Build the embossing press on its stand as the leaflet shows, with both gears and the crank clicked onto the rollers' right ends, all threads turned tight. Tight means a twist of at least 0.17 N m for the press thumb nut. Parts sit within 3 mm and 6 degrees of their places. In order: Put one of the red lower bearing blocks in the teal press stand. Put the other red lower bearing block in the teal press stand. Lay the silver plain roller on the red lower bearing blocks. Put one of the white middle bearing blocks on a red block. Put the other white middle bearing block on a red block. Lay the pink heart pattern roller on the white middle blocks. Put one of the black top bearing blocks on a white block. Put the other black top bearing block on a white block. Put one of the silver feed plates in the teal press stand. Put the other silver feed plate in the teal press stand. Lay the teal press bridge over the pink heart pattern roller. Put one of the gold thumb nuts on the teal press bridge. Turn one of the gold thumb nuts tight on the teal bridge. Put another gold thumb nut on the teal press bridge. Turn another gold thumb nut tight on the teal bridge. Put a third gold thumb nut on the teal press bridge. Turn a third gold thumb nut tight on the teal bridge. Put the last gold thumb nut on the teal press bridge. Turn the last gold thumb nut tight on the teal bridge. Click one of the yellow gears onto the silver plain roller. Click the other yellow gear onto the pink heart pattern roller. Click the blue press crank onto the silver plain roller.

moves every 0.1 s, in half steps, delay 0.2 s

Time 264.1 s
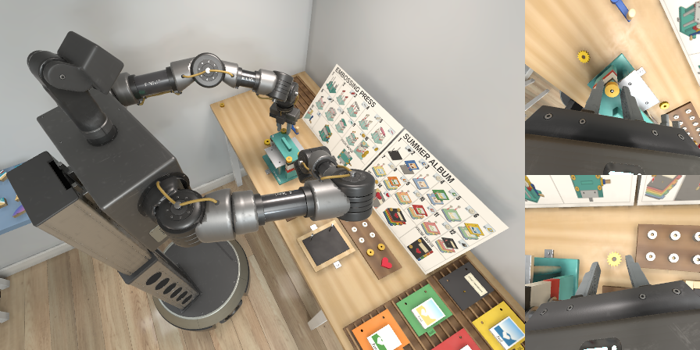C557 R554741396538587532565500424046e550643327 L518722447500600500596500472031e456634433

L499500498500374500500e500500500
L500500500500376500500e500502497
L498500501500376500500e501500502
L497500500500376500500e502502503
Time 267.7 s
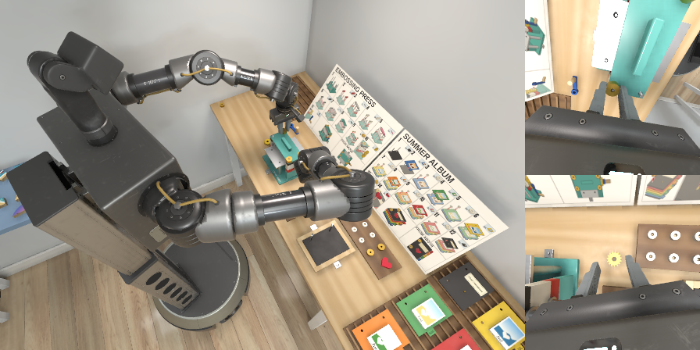C557 R554741396538587532565500424046e550643327 L518722447500600500403500475022e455632434

L499502498500574500500
L498502501500532500500
hold
hold
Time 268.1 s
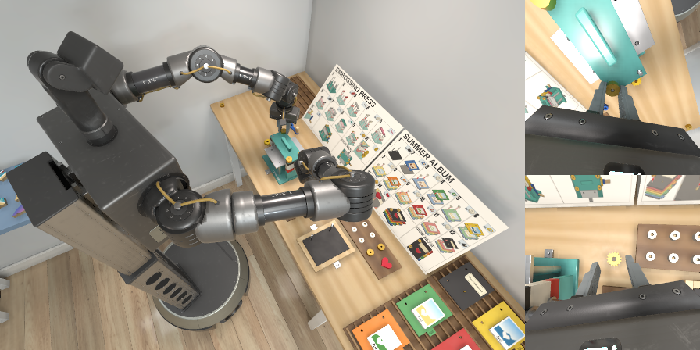C557 R554741396538587532565500424046e550643327 L518722447501600500409500541022e455629435

hold
L500502500500498500510
L500502500500490500509
L500502500500450500500e503524498
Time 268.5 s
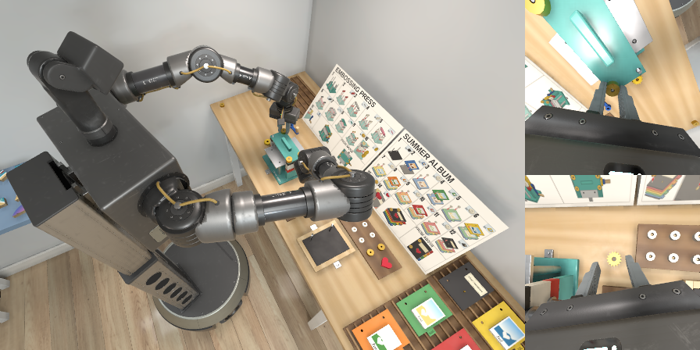C557 R554741396538587532565500424046e550643327 L518722447500600500409500541025e455629435

L500498500500410500500
L499500498500388500500
L500500500500382500500e504518495
L499500498500380500500e500506497
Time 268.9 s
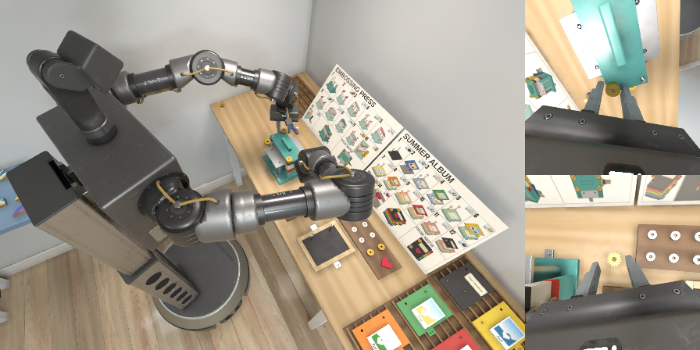C557 R555741396538587532565500424046e550643327 L518722447501600500400501490031e456634434

L498498501500382500500e501500502
L498498501500384500500e501498502
L500500500500384500500e502498499
L500500500500382500500e499498498
